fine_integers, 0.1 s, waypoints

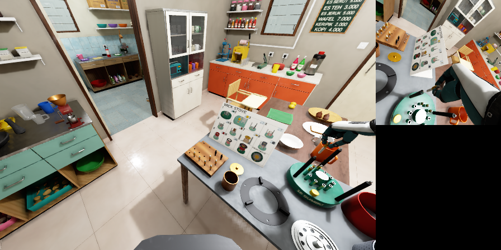R 434 -614 323, 0 0 -100, 93 36 0, 0, tips 16 37 124, 16 58 125, 6 45 63, -10 43 56, -22 42 51. Base. Head -1 39. Camera 79 -8 727, 77 -1 -64, -2 -100 0
43355,-61399,32321,17805,25835,14,27,1566,3655,12444,1578,5830,12522,650,4534,6256,-1006,4269,5556,-2201,4235,5088,0,0,0,-150,6805

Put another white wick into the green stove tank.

41381,-65474,25856,18173,25577,15,0,1711,4744,12102,1762,4819,12151,643,4530,6282,-1019,4291,5544,-2140,4186,5118,-45,-63,9,-150,6805
